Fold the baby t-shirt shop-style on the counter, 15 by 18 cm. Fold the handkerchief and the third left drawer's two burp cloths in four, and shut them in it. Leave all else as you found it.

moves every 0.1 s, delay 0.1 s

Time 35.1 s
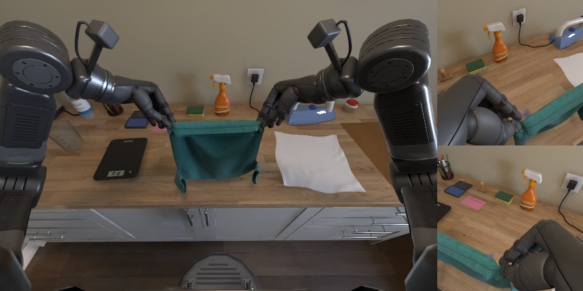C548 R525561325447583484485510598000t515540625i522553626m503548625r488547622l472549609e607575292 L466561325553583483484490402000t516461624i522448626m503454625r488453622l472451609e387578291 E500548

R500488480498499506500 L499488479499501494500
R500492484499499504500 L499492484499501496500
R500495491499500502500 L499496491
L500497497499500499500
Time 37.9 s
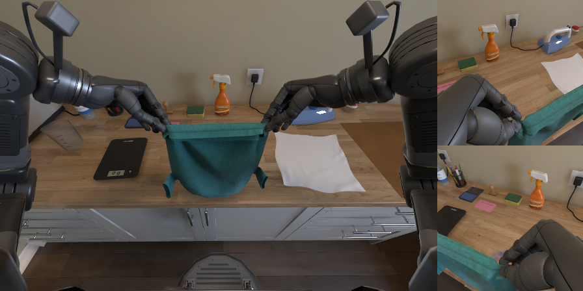C548 R525559320443580482483511598000t515540625i522553626m503548625r488547622l472549609e608577290 L466559320557580481483489402000t516461624i522448626m503454625r488453622l472451609e385579290 E500548

R499519521501501495500 L501519522501499506500
R499520524501501493500 L501520525501499507500
R499521526501501493500 L501521526502499507500
R499520526502501493500 L501520526502499506500
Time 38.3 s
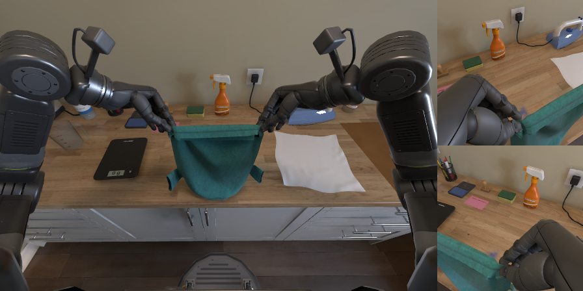C548 R525567329449584483486511598000t515540625i522553626m503548625r488547622l472549609e606579292 L466567329551584483485489402000t516461624i522448626m503454625r488453622l472451609e387580291 E500548

R499520526502501493500 L501520526501499506500
R499519526502501494500 L501519526501499507500
R499519526501501494500 L501520526501499507500
R500520526501501494500 L501521526501499507500
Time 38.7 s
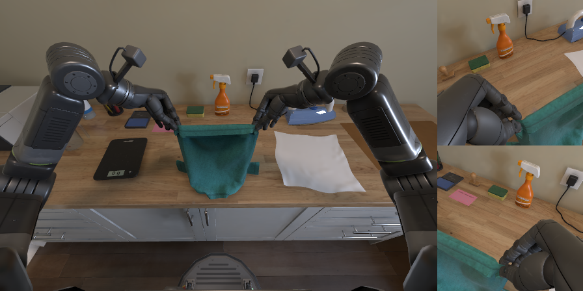C548 R525576340456589485487510599000t515541625i522553626m503548625r488547622l472549609e603580294 L466576340543589484487489401000t516461624i522448626m503454625r488453622l472451609e391582293 E500548

R499521525501501494500 L501521525501499506500
R499522524501501493500 L500521525501499506500
R499522524500501493500 L500521525501498506500
R499521525500501494500 L501522525501498506500
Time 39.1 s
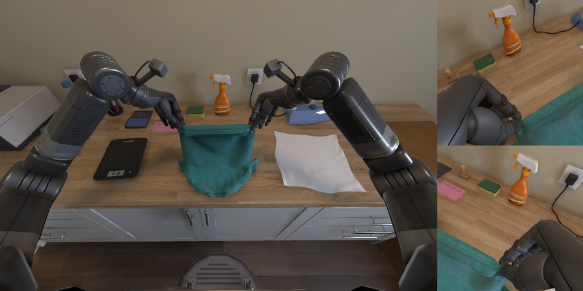C548 R525585351465593486489511599000t515541625i522553626m503548625r488547622l472549609e598581296 L466585351535592485489489401000t516461624i522448626m503454625r488453622l472451609e394583295 E500548

R499522525501502494500 L501522524501499506500
R499522524501501494500 L501522524501499506500
R499522524501501494500 L501522524501499507500
R499522524501501494500 L501522524500499507500
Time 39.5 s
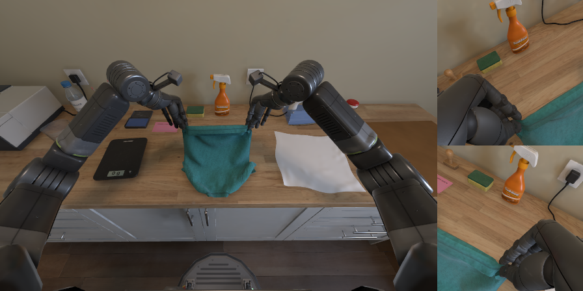C548 R524595361472595486491512599000t515541624i522553626m503548625r488547622l472549609e594582299 L466595361528595486492488401000t516461624i522448626m503454625r488453622l472451609e399584298 E500548

R499523524501501494500 L501523524500499506500
R499523524500501494500 L501522524500499505500
R499523524500501494500 L501523524501499505500
R499523524500502494500 L501523524501499506500
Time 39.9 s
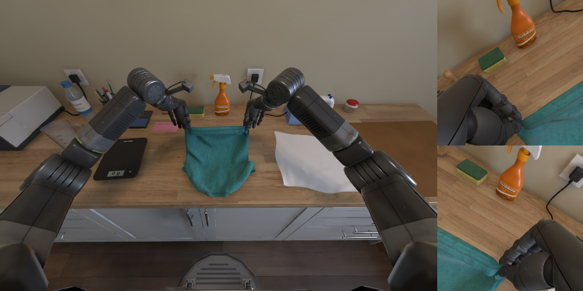C548 R524603370479597486493513599000t515541624i522553626m503548625r488547622l472549609e589583301 L467603370521597486493487401000t516461624i522448626m503454625r488453622l472451609e404584301 E500548

R499523523500502495500 L501524524500499506500
R499523523501501495500 L501523523500499506500
R500524523501501495500 L501523523500499506500
R499524523500501494500 L501523523501499505500
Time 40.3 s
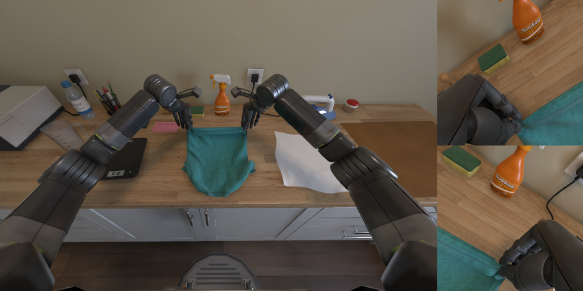C548 R524614381488598486496514599000t516541624i522553626m503548625r488547622l472549609e580583305 L467614381512598486496486401000t516461624i522448626m503454625r488453622l472451609e413584305 E500548

R499523523500501495500 L501523524501499505500
R499523524500501495500 L500524523500499505500
R499523524500501496500 L500524523500499504500
R499523523500500496500 L500523523500499504500
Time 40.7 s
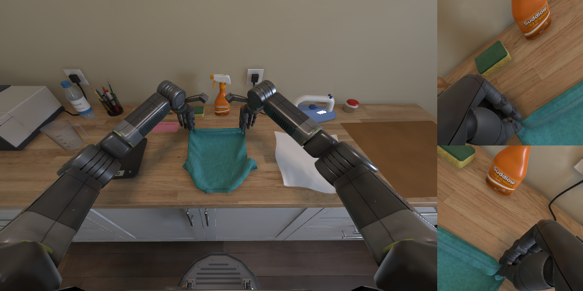C548 R524625391494599485499515599000t516541624i522553626m503548625r488547622l472549609e570582309 L467624391505599485498485401000t516461624i522448626m503454625r488453622l472451609e422584308 E500548

R499521521500500497500 L501521522500499503500
R500519519501501497500 L501518519500500503500
R500515515501501498500 L501514515500500502500
R500510510501500498500 L500510510500500502500
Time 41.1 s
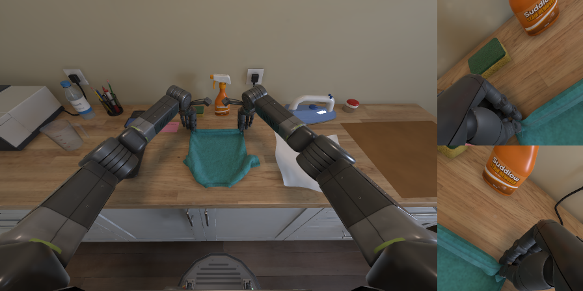C548 R524634400499599484500516599000t516541624i522553626m503548625r488547622l472549609e558579312 L467633400501599484499484401000t516461624i522448626m503454625r488453622l472451609e434580311 E500548

R500504504500500499500 L500505504
hold
hold
hold
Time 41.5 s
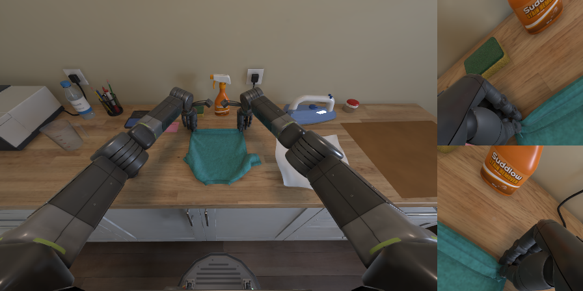C548 R524636402500599484500516599000t516541624i522553626m503548625r488547622l472549609e555578312 L467636402500599484499484401000t516461624i522448626m503454625r488453622l472451609e437579312 E500548

R500499498
hold
hold
R500499497
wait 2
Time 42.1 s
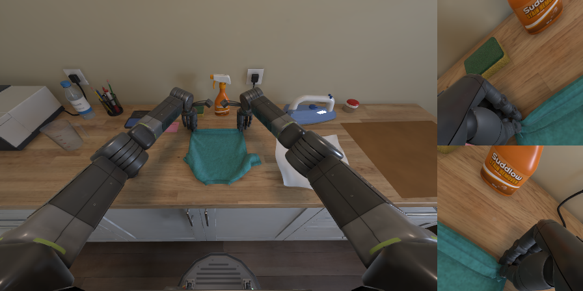C548 R524636402500599484500516599000t516541624i522553626m503548625r488547622l472549609e555578312 L467636402500599484499484401000t516461624i522448626m503454625r488453622l472451609e437579312 E500548

L500498498
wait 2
Rt506544472i496471485m502490494r500502500l499502500 Lt506455472i495528485m502510494r500497500l500498500
Rt502520489i499493496m501506498r500509500l498509501 Lt502478489i498508495m500494499r500491500l498490502
Rt500489499i499516500m500523500r498528502l499525501 Lt500510499i499485499m500479501r498472502l498478501
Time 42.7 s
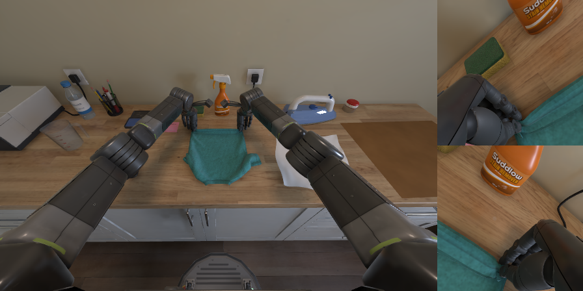C548 R524636402500599484500516599000t516542624i522554627m504550625r488550622l471552610e555578312 L467635402500599484499484401000t516460624i522447626m504452624r488450622l471448610e437579312 E500548

Rt499474501i499521500m500527501r499530501l501527500 Lt499523500i500476499m500475501r500473500l500477500
Rt499469502i498523498m501524501r501519499 Lt500529501i499476499m502479500
Rt500481500i499513498m501511500 Lt500518501i499486500m501486500l501491499
Rt500495500i500504499m500502500 Lt500505500i499497500m500494500l501494499
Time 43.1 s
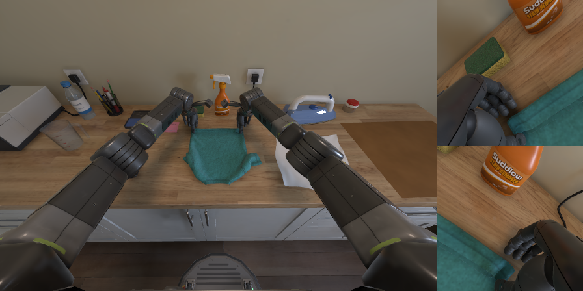C548 R524636402500599484500516599047t515516624i520578625m504578625r488577622l472578610e555578312 L467635402500599484499484401045t515484624i521422625m505425625r487423622l471425610e437579312 E500548

hold
hold
Rt500501500i500499500
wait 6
R501496499 L499497499501500500500
R503493501501500500500 L498493500
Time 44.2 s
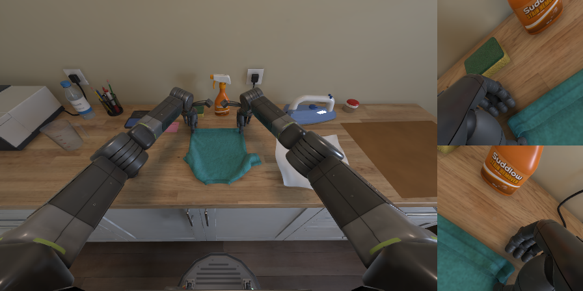C548 R524636402500599484500516599045t515517625i521577625m504577625r488577622l472579610e555578312 L467635402500599484499484401045t515483624i521423625m504423625r487423622l472421609e437579312 E500548

R504488502503500499500 L497489501503499500500
R504484502504500499500 L497484501504499500500
R502482500505500500500 L498482499505500501500
R501480498506500500500 L499480497506500500500
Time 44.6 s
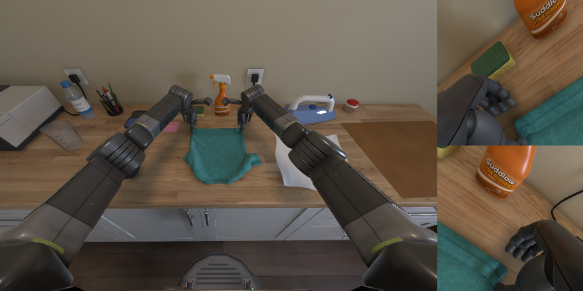C548 R525631403500599488500512599045t515517625i521577625m504577625r488577622l472579610e559578312 L466631403500599488500488401045t515483624i521423625m504423625r487423622l472421609e433579312 E500548

R501481494506500500500 L499481494506500500500
R501481492506500500500e521502496 L500481492506500500500
R500484490505500500500e519501496 L501483491505500500500e484501497
R500486491504500500500 L500487491504500500500
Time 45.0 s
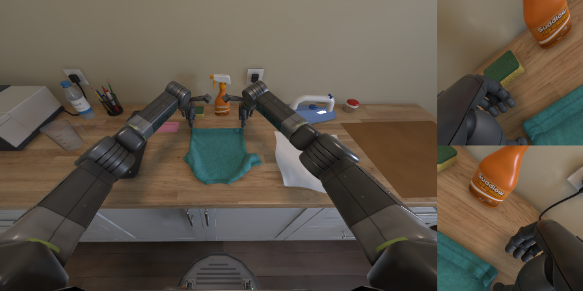C548 R526624402501600497500503600045t515517625i521577625m504577625r488577622l472579610e567579311 L466624402500600497500497400045t515483624i521423625m504423625r487423622l472421609e425581310 E500548

R500491493503500500500 L500491493
R500495496 L500496496501500500500
hold
hold
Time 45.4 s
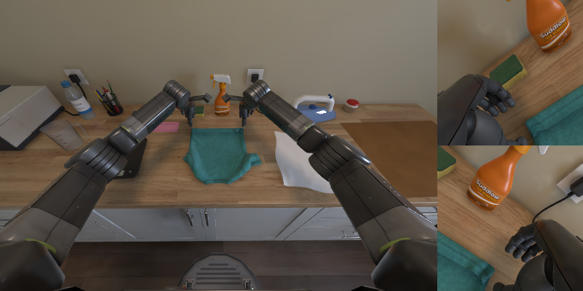C548 R526621400501600500500500600045t515517625i521577625m504577625r488577622l472579610e570580310 L466621400500600500500500400045t515483624i521423625m504423625r487423622l472421609e423581309 E500548

hold
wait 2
L500498499
R500498500 L500498500
hold
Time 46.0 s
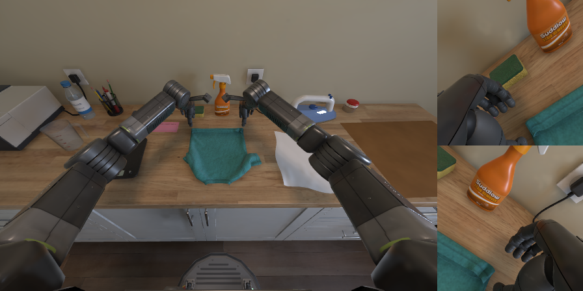C548 R526621400501600500500500600045t515517625i521577625m504577625r488577622l472579610e570580310 L466621400500600500500500400045t515483624i521423625m504423625r487423622l472421609e423581309 E500548

hold
hold
R499502495501499500500t500503500i500498500m500497500r500497500l500499500 L502502496501501500500t500497500i500503500m500503500r500503500l501503500
R497506492t500509500i500492500m500491500r500491500l500493500 L504505492t500492500i500508500m500508500r500509500l501509500
R496511489502498501500t500512500i500488500m500488500r500488500l500489500 L505510490502502500500t500488500i500512500m500512500r500512500l500512500
